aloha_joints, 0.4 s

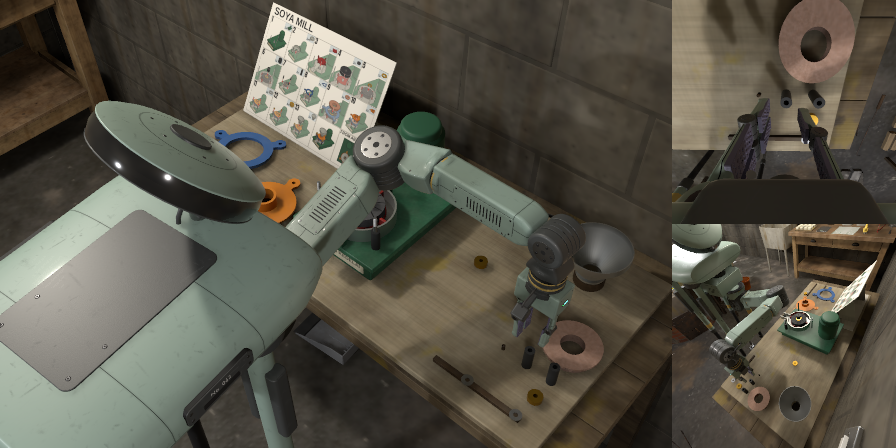R joints 0 110 85 99 69 92 87, 535 -390 128, 0 1 -100, -12 -99 -1, 36. Torso joints 588. Base. Camera -303 -647 1285, 53 45 -72, 61 -79 -5
[-0.006, 1.920, 1.484, 1.726, 1.210, 1.611, 1.518, 0.30, 0.588, 0.000, 0.000, 0.000]

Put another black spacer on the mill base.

[-0.003, 1.902, 1.501, 1.735, 1.233, 1.586, 1.512, 0.30, 0.588, 0.000, 0.000, 0.000]
